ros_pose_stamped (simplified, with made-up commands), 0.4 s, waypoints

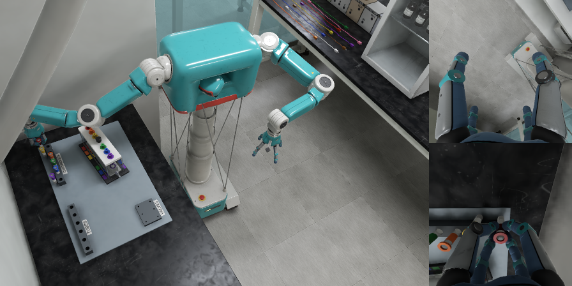R -105 -809 71, 0 1 -100, -76 66 1, 11, tips 0 -13 124, 13 0 124, 0 12 124, -11 0 124. L 393 138 152, 0 0 -100, 0 -100 0, 126, tips 0 73 123, 73 0 123, 0 -73 123, -73 0 123. Base. Camera 1141 -642 1483, -52 33 -79, 44 89 9
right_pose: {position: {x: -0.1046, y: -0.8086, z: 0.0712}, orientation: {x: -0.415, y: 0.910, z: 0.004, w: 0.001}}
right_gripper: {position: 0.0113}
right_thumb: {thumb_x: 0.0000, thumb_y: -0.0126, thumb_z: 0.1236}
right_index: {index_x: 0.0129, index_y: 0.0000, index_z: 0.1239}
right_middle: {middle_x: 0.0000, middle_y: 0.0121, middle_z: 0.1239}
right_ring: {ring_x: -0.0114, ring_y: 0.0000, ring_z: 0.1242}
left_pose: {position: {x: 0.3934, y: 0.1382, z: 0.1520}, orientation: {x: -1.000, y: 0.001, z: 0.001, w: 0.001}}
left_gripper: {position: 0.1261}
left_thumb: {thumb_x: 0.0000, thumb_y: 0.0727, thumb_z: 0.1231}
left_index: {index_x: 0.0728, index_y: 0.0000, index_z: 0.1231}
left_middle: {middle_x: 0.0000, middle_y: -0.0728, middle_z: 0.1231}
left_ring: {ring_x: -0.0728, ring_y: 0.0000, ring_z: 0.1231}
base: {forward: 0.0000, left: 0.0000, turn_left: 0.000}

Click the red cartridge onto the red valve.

right_pose: {position: {x: -0.0963, y: -0.7782, z: 0.1347}, orientation: {x: -0.429, y: 0.903, z: 0.004, w: 0.000}}
right_gripper: {position: 0.0000}
right_thumb: {thumb_x: 0.0000, thumb_y: 0.0104, thumb_z: 0.1076}
right_index: {index_x: -0.0191, index_y: 0.0000, index_z: 0.0989}
right_middle: {middle_x: 0.0000, middle_y: -0.0199, middle_z: 0.0989}
right_ring: {ring_x: 0.0180, ring_y: 0.0000, ring_z: 0.1001}
left_pose: {position: {x: 0.3935, y: 0.1384, z: 0.1520}, orientation: {x: -1.000, y: 0.001, z: 0.001, w: 0.000}}
base: {forward: -0.0001, left: 0.0000, turn_left: 0.000}
